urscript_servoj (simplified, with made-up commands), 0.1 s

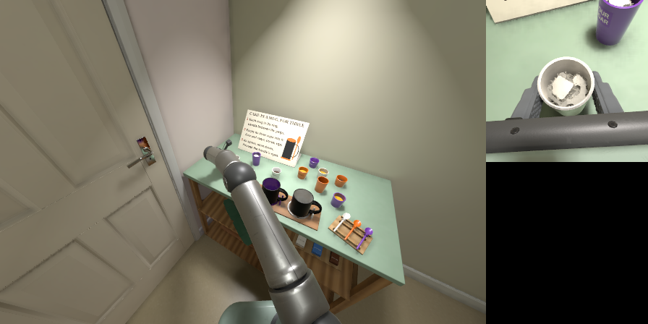R joints -24 65 0 52 -58 57 -81, 802 167 52, 56 -53 -64, -69 -72 0, 52. Torso joints 424. Camera 18 147 667, 78 -2 -63, -3 -100 0
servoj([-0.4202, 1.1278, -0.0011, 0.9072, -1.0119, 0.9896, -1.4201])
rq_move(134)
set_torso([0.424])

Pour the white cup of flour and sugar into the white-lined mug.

servoj([-0.4196, 1.1193, 0.0003, 0.9093, -1.0099, 0.9933, -1.4258])
rq_move(157)
